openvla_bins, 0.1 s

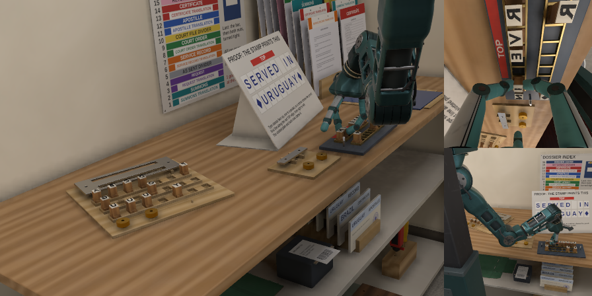R 331 -52 1474, -8 97 23, 38 24 -89, 81, tips 0 -15 152, 15 8 150, -99 57 134. Base. Camera 519, -8 -94 -34

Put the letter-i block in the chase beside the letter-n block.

128 128 128 128 128 128 148 128 128 128 128 128 128 128 128 128 128 128 128
